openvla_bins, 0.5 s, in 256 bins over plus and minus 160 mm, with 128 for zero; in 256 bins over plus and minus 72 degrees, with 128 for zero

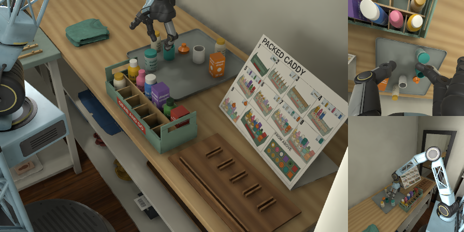R -49 -273 1503, -1 71 70, -67 -52 52, 49, tips 0 -37 176, 30 124 157, 0 35 178, -30 125 157. Base. Camera 1778, 0 -75 -67

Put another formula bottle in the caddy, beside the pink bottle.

222 88 173 128 181 176 83 128 128 128 128 128 128 128 128 128 128 128 128 128 128 128
